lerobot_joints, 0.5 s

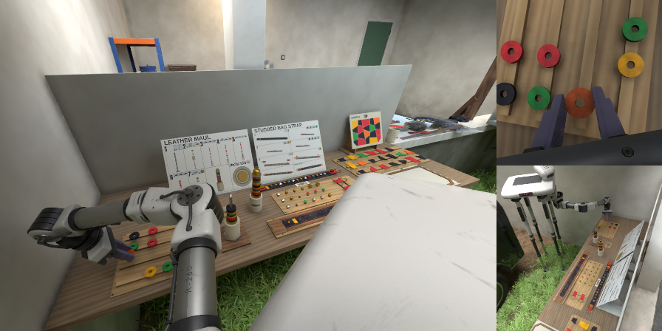R joints 48 100 -102 92 -98 100 142, 772 -138 844, -9 -46 -88, -98 18 0, 31. Torso joints 576. Base. Head -51 30. Camera 227 -70 1392, 55 -67 -50, -77 -63 0
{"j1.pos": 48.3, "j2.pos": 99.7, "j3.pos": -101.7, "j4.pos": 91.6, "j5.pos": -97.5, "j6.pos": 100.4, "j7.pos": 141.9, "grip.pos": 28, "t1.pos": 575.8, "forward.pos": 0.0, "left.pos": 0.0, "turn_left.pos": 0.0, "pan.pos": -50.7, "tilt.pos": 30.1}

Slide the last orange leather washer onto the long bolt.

{"j1.pos": 65.7, "j2.pos": 106.8, "j3.pos": -96.3, "j4.pos": 101.5, "j5.pos": -94.4, "j6.pos": 100.5, "j7.pos": 133.9, "grip.pos": 23, "t1.pos": 575.7, "forward.pos": 0.0, "left.pos": -0.2, "turn_left.pos": 0.0, "pan.pos": -50.7, "tilt.pos": 30.1}
